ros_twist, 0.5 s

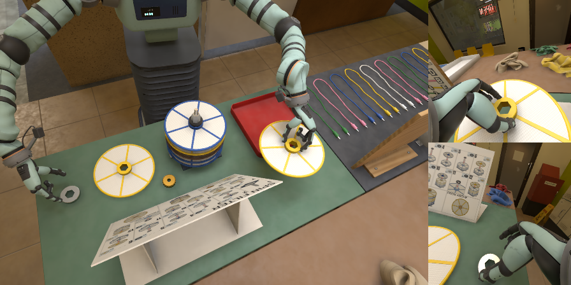R 640 -394 73, 5 50 -87, 100 -9 0, 46, tips 13 -1 105, 13 79 105, 5 36 62. L 711 285 182, 34 -36 -87, -71 -70 1, 27, tips 13 -13 104, 13 -66 105, 5 -37 54. Base. Camera 1002 -94 772, -50 21 -84, 27 96 9

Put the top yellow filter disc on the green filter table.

right_twist: {linear: {x: 0.000, y: 0.000, z: 0.000}, angular: {x: 0.00, y: 0.00, z: 0.00}}
right_gripper: {position: 0.047}
right_thumb: {thumb_x: 0.000, thumb_y: 0.000, thumb_z: 0.000}
right_index: {index_x: 0.000, index_y: 0.000, index_z: 0.000}
right_middle: {middle_x: 0.000, middle_y: 0.000, middle_z: 0.000}
left_twist: {linear: {x: 0.071, y: 0.111, z: -0.186}, angular: {x: 0.00, y: 0.00, z: 0.30}}
left_gripper: {position: 0.012}
left_thumb: {thumb_x: 0.000, thumb_y: 0.000, thumb_z: 0.000}
left_index: {index_x: 0.000, index_y: 0.000, index_z: 0.000}
left_middle: {middle_x: 0.000, middle_y: 0.000, middle_z: 0.000}
cmd_vel: {linear: {x: 0.000, y: 0.000}, angular: {z: 0.000}}
